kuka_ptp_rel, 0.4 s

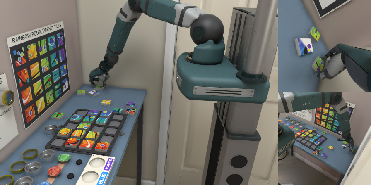R joints 39 70 82 -15 -37, 570 -427 29, -8 -40 -91, 98 -18 0, 32, tips 15 14 124, 15 79 125, 6 43 74. Torso joints 778. Base. Camera 227 899 593, 7 -91 -41, -100 -9 2

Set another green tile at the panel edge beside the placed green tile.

PTP_REL {A1 -0.02, A2 1.28, A3 -0.80, A4 -0.48, A5 0.01}
GRIP(32.1)
